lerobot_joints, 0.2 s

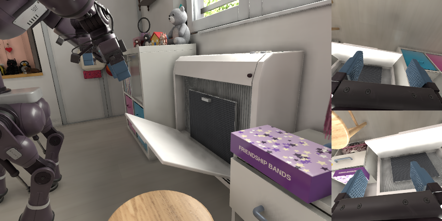R joints 0 94 14 137 45 -55 65, 540 -383 657, 32 0 -95, 0 100 0, 94. L joints 95 29 -66 133 57 -115 113, 458 -35 696, 0 0 -100, 0 100 0, 94. Torso joints 12. Camera 438 -1027 707, 34 90 -27, 93 -37 -6
{"right_j1.pos": 0.1, "right_j2.pos": 94.1, "right_j3.pos": 13.5, "right_j4.pos": 136.9, "right_j5.pos": 45.2, "right_j6.pos": -55.0, "right_j7.pos": 65.0, "right_grip.pos": 100, "left_j1.pos": 94.8, "left_j2.pos": 29.1, "left_j3.pos": -65.7, "left_j4.pos": 132.6, "left_j5.pos": 56.9, "left_j6.pos": -115.0, "left_j7.pos": 112.6, "left_grip.pos": 100, "t1.pos": 11.8}

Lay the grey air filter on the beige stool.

{"right_j1.pos": 10.6, "right_j2.pos": 97.6, "right_j3.pos": 1.9, "right_j4.pos": 136.0, "right_j5.pos": 40.8, "right_j6.pos": -52.9, "right_j7.pos": 71.1, "right_grip.pos": 100, "left_j1.pos": 95.1, "left_j2.pos": 29.1, "left_j3.pos": -65.7, "left_j4.pos": 132.8, "left_j5.pos": 57.1, "left_j6.pos": -115.1, "left_j7.pos": 112.9, "left_grip.pos": 100, "t1.pos": 10.2}
